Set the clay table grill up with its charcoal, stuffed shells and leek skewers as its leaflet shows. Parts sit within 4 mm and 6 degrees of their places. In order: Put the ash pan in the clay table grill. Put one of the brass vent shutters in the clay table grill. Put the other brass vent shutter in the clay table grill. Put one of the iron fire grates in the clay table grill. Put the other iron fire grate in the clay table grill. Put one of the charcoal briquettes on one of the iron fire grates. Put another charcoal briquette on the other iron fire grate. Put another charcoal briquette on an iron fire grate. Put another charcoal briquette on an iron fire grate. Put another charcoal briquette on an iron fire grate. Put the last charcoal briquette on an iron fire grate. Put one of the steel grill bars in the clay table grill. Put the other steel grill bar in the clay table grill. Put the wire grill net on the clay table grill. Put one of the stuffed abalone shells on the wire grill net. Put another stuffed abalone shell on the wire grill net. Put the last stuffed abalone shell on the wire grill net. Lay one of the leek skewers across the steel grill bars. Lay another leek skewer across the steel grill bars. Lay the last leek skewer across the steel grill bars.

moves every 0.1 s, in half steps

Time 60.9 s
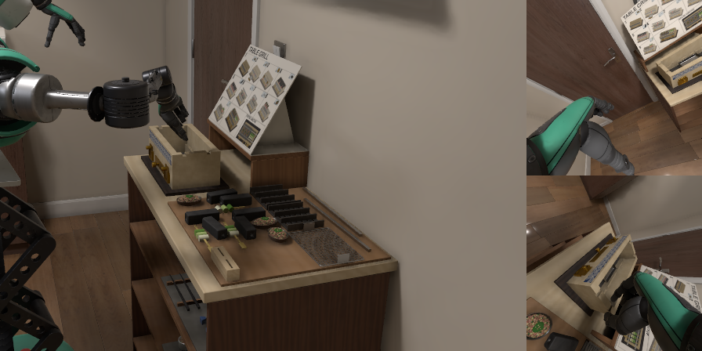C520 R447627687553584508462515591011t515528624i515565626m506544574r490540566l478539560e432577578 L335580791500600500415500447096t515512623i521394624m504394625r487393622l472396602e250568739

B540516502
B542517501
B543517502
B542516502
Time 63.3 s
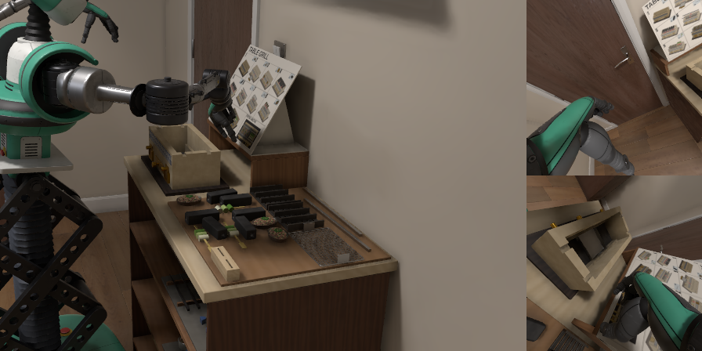C520 R479630700545589508458513590037t515511624i515583626m506544574r490540566l478539560e449580592 L356581820500600500416500446096t515512623i521394624m504394625r487393622l472396602e271568768

R557536402495498530500e482508466
R563548410494502528500e492508486
R571558424494504528500
R580568446494508528500
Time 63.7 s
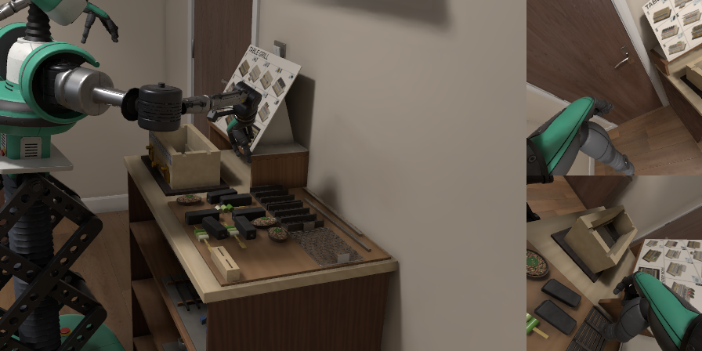C520 R492640679524597505456507590039t515509624i515584626m506544574r490540566l478539560e446582588 L356580820500600500416500446096t515512623i521394624m504394625r487393622l472396602e271568768

R589570469494508528500
R586562494493508526500
R577550510494508522500
R566538519496506517500
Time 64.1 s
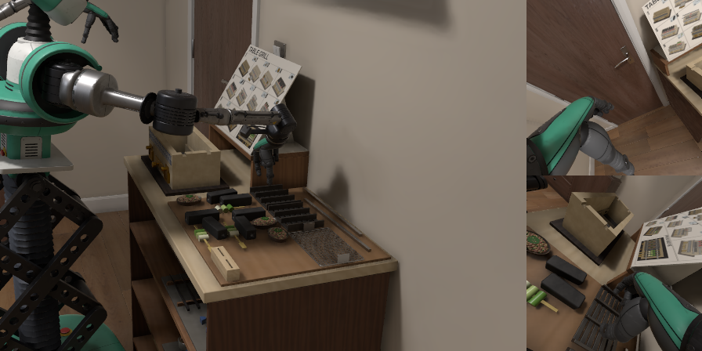C520 R508652675505600501460502592039t515509624i515584626m506544574r490540566l478539560e453588606 L356581820500600500416500446096t515512623i521394624m504394625r487393622l472396602e271568768

R551526520496504512500
R533514519497502508500
hold
hold
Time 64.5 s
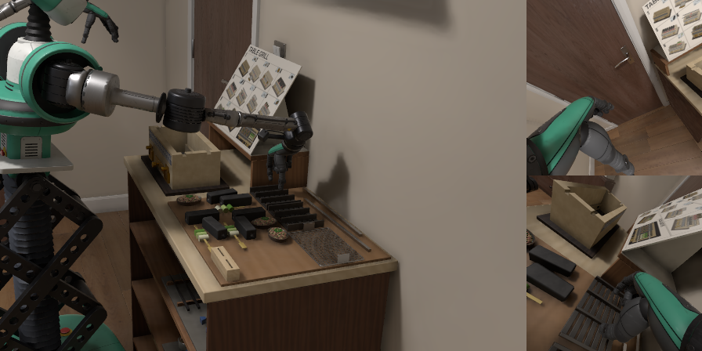C520 R515656679498600499461500592039t515509624i515584626m506544574r490540566l478539560e455592624 L356581821500600500416500446096t515512623i521394624m504394625r487393622l472396602e271568768

hold
R500500500
hold
R501510502
